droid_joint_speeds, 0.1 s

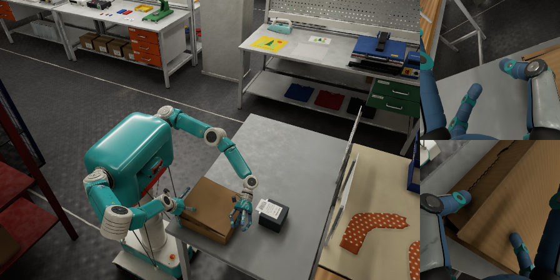R joints 107 55 -116 135 -139 21 -54, 344 -60 895, 16 61 -77, 97 5 24, 72, tips 0 -38 123, 95 0 110, 0 47 123, -96 0 109. L joints 97 16 -127 40 -144 -48 1, 625 -60 918, 10 -88 -46, -94 -23 24, 34, tips 0 24 123, 94 0 111, 0 -24 123, -97 0 108. Torso joints 397. Base. Camera 892 -790 2131, -36 66 -66, 89 46 -3

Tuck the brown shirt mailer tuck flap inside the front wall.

[0.21, -0.12, -0.32, -0.19, 0.38, -0.52, -0.11, 0.78, 0.000, 0.071, -0.028, -0.025, 0.000, 0.021, 0.000, -0.109, -0.043, 0.025, 0.000, 0.020, 0.00, -0.01, 0.00, -0.02, 0.00, 0.00, 0.01, 0.73, 0.000, 0.000, 0.000, 0.000, 0.000, 0.000, 0.000, 0.000, 0.000, -0.014, 0.000, -0.019, 0.000, 0.000, 0.000, 0.00]
